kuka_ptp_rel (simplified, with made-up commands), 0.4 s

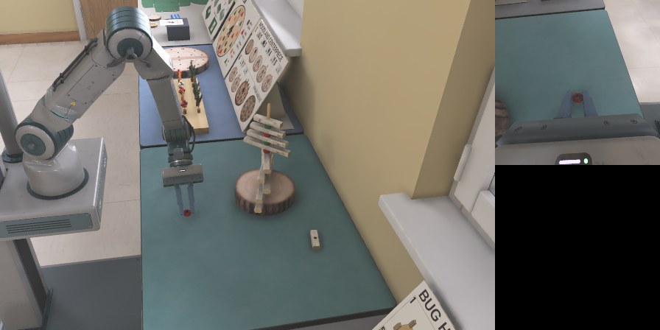R joints 20 38 28 136 -85 63 -10, 408 -129 37, 3 -71 -70, -100 -5 0, 18. Torso joints 410. Camera 384 -1112 910, 15 79 -59, 98 -18 2

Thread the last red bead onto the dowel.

PTP_REL {A1 1.35, A2 -10.63, A3 3.85, A4 -3.32, A5 5.41, A6 -1.86, A7 -17.78}
GRIP(10.4)
